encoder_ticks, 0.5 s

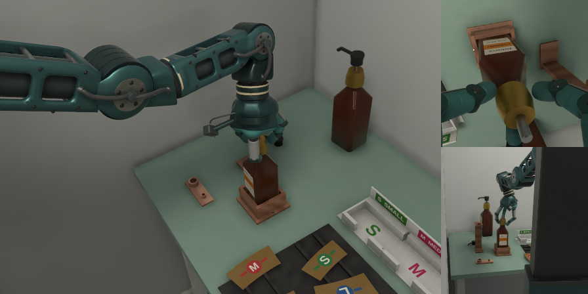R joints -17 51 36 -17 -104 -46, 600 151 197, 13 24 -96, 47 84 27, 42, tips 0 -30 152, 25 14 152, -26 15 153. Torso joints 832. Base. Camera 333 -522 872, 19 71 -68, 93 -36 -11
1860,2623,2463,1856,862,1527,42,0,-30,152,25,14,152,-26,15,153,832,0,0,2048

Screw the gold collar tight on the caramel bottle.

1857,2603,2504,1789,1138,796,42,0,-30,152,25,14,152,-25,15,152,832,0,0,2048
